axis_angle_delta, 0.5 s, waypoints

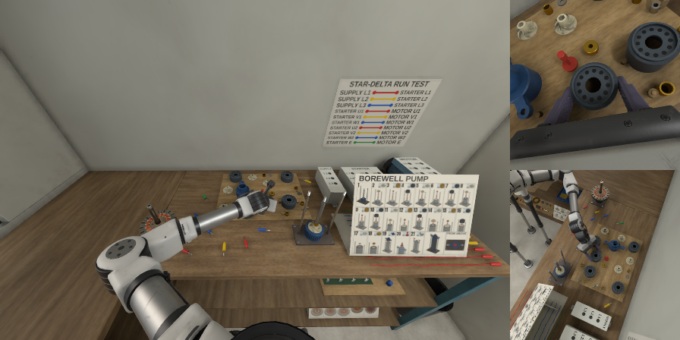R 795 99 29, 68 -6 -73, -10 -99 -2, 69. Base. Camera 255 21 624, 78 19 -59, 24 -97 0

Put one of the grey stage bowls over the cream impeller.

position: -2.5 -5.5 16.8; rotation: -0.02 0.00 1.00 7.8; gripper: 5.6
base: 0.0 0.0 0.0
